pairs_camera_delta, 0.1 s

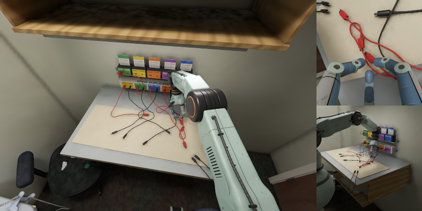R 139 64 825, 19 90 40, -34 -32 88, 20, tips 0 -17 146, 16 10 146, -16 9 146. Base. Head 8 50. Camera 1555, 0 -64 -77

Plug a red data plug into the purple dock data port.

position x=+12 y=+2 z=+10 rotation rx=+0.0 ry=-1.0 rz=-1.2 grip=-5 thumb thumb_x=+0 thumb_y=+2 thumb_z=+0 index index_x=-2 index_y=-1 index_z=+0 middle middle_x=+2 middle_y=-2 middle_z=+0 | base forward=+0 left=+0 turn_left=+0.0
